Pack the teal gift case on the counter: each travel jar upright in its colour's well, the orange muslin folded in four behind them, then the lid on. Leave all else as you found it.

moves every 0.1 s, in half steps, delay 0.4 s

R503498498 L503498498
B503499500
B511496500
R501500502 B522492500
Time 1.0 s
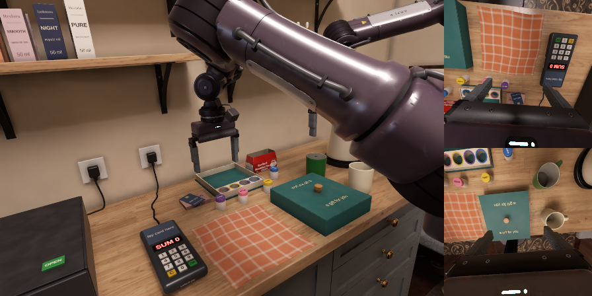C519 R580558448500600500587500550110e650475420 L491567413500600500413500450110e498485338

B531488500
R500506510 L500504510 B535487500
B536487500
B533488500
B525490500
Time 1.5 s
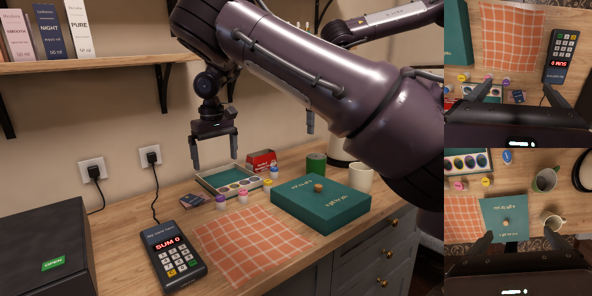C519 R579557453500600500587500550110e649475425 L490566418500600500413500450110e498485344

B515494500
hold
hold
hold
hold
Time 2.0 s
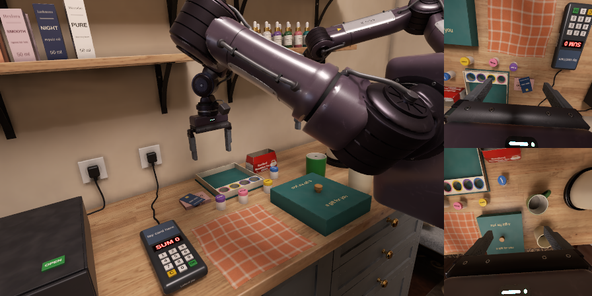C519 R576558473500600499587500550110e646475444 L487567439500600499413500450110e494485362

hold
hold
hold
hold
hold
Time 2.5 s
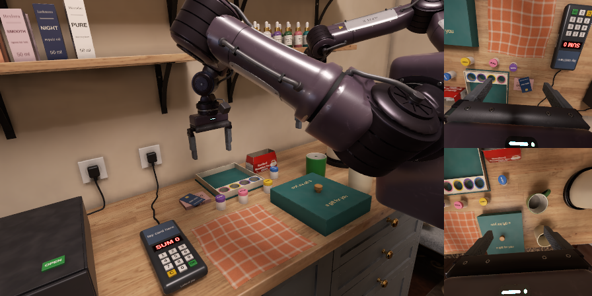C519 R576558472500600500587500550110e646475445 L487566437500600500413500450110e494485363

hold
L508510501503506500460
L516522508506512501460
L525536513511520502460
L532546516515526503500
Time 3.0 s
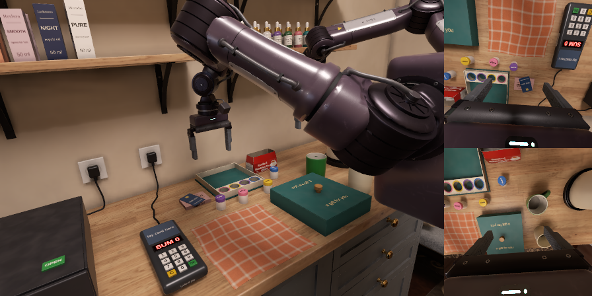C519 R576558473500600500587500550110e646475445 L487566438500600500413500450110e494485364

L538552514515530503500
L539552515517530502460e479538499
L539552518517530502468e480540500
L537552519517530502500
L539552518517530502500
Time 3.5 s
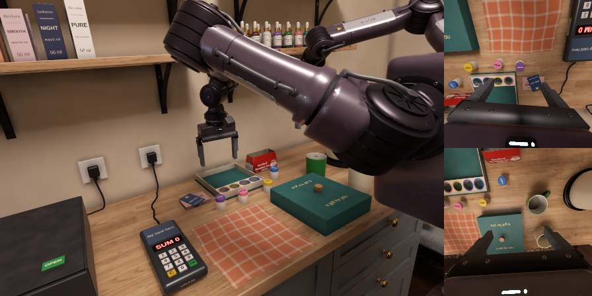C519 R576558473500600500587500550110e646475445 L493576441499600509406502466095e491488362

L539552518517530502500
L539550515515530503500
L537548515515528503500
L530538513512522503500
L520526507508516501500e500510510
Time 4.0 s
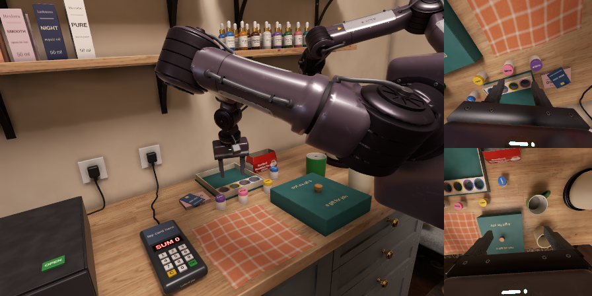C519 R576558473500600500587500550110e646475445 L503591447502597524400503495055e486497361

L510510503506508501500
L504502499
hold
hold
hold
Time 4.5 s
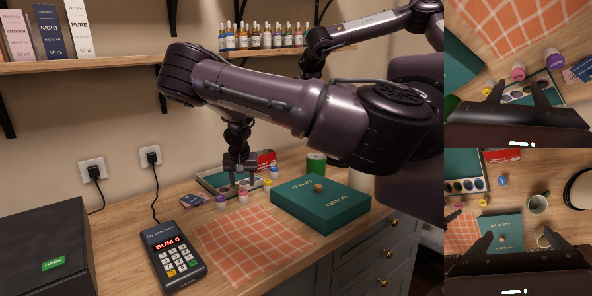C519 R576558473500600500587500550110e646475445 L510602450505594533401500517056e485503363

hold
L500496497
L502496496
hold
L502498499
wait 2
L502508499499502498500
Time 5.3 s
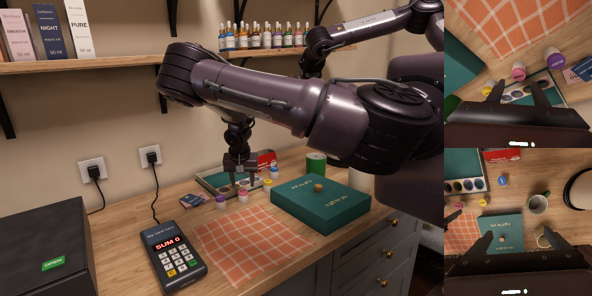C519 R576558473500600500587500550110e646475445 L511601450505594534401500517056e485503363

L502520499
L502528499e497526510
L502530499e494532505
L500526497e497530510
L500518497500500500473
L502508499
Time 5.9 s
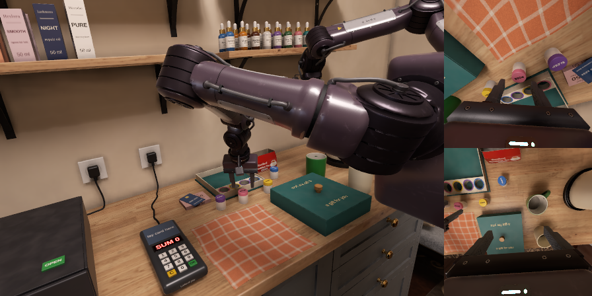C519 R576558473500600500587500550110e646475445 L511604450506594533402501518056e485504363

L503504498
hold
hold
hold
hold
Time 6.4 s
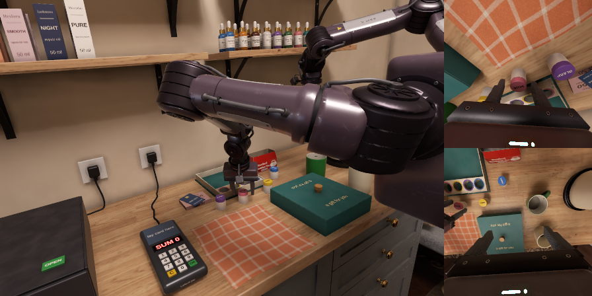C519 R576558473500600500587500550110e646475445 L511610450507594533402501518056e484509364

hold
L500498497500500500493
hold
L502498499500500500504
hold
L502496499
L502484499
L500468500
